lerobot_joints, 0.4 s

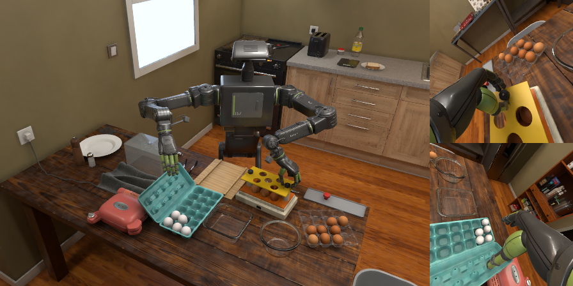R joints 77 69 -60 98 -99 71 -169, 524 -351 1056, 0 1 -100, 96 30 1, 96, tips 15 -12 123, 21 106 124, 4 106 125, -13 107 122, -28 104 102. L joints 95 27 -107 101 69 -104 144, 483 172 924, 0 0 -100, -35 -94 0, 31, tips 15 -24 125, 24 -70 125, 7 -69 125, -10 -40 66, -22 -40 59. Torso joints 423. Base. Camera 1745 -165 1910, -86 0 -52, -1 100 1
{"right_j1.pos": 76.7, "right_j2.pos": 69.0, "right_j3.pos": -59.8, "right_j4.pos": 98.3, "right_j5.pos": -98.6, "right_j6.pos": 71.3, "right_j7.pos": -169.4, "right_grip.pos": 100, "right_thumb_x.pos": 14.9, "right_thumb_y.pos": -12.0, "right_thumb_z.pos": 123.1, "right_index_x.pos": 21.1, "right_index_y.pos": 105.7, "right_index_z.pos": 124.2, "right_middle_x.pos": 4.0, "right_middle_y.pos": 106.3, "right_middle_z.pos": 125.3, "right_ring_x.pos": -12.5, "right_ring_y.pos": 106.7, "right_ring_z.pos": 121.6, "right_little_x.pos": -28.1, "right_little_y.pos": 104.4, "right_little_z.pos": 102.2, "left_j1.pos": 94.6, "left_j2.pos": 26.9, "left_j3.pos": -107.1, "left_j4.pos": 101.5, "left_j5.pos": 69.0, "left_j6.pos": -104.4, "left_j7.pos": 143.6, "left_grip.pos": 32, "left_thumb_x.pos": 15.1, "left_thumb_y.pos": -23.9, "left_thumb_z.pos": 124.6, "left_index_x.pos": 23.9, "left_index_y.pos": -69.5, "left_index_z.pos": 125.5, "left_middle_x.pos": 6.5, "left_middle_y.pos": -69.4, "left_middle_z.pos": 125.0, "left_ring_x.pos": -10.2, "left_ring_y.pos": -40.5, "left_ring_z.pos": 66.1, "left_little_x.pos": -21.7, "left_little_y.pos": -39.6, "left_little_z.pos": 59.2, "t1.pos": 422.9, "forward.pos": 0.0, "left.pos": 0.0, "turn_left.pos": 0.0}

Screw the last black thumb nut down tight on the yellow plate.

{"right_j1.pos": 76.9, "right_j2.pos": 68.9, "right_j3.pos": -59.9, "right_j4.pos": 98.4, "right_j5.pos": -98.6, "right_j6.pos": 71.5, "right_j7.pos": -169.2, "right_grip.pos": 100, "right_thumb_x.pos": 14.9, "right_thumb_y.pos": -12.0, "right_thumb_z.pos": 123.1, "right_index_x.pos": 21.1, "right_index_y.pos": 105.6, "right_index_z.pos": 124.3, "right_middle_x.pos": 3.9, "right_middle_y.pos": 106.3, "right_middle_z.pos": 125.3, "right_ring_x.pos": -12.6, "right_ring_y.pos": 106.7, "right_ring_z.pos": 121.6, "right_little_x.pos": -28.2, "right_little_y.pos": 104.3, "right_little_z.pos": 102.2, "left_j1.pos": 99.7, "left_j2.pos": 20.5, "left_j3.pos": -114.5, "left_j4.pos": 91.3, "left_j5.pos": 85.1, "left_j6.pos": -103.8, "left_j7.pos": 158.0, "left_grip.pos": 32, "left_thumb_x.pos": 15.0, "left_thumb_y.pos": -23.6, "left_thumb_z.pos": 124.6, "left_index_x.pos": 23.9, "left_index_y.pos": -69.4, "left_index_z.pos": 125.5, "left_middle_x.pos": 6.6, "left_middle_y.pos": -69.4, "left_middle_z.pos": 125.0, "left_ring_x.pos": -10.2, "left_ring_y.pos": -40.9, "left_ring_z.pos": 65.5, "left_little_x.pos": -21.5, "left_little_y.pos": -39.5, "left_little_z.pos": 59.3, "t1.pos": 422.3, "forward.pos": 0.0, "left.pos": 0.0, "turn_left.pos": 0.0}
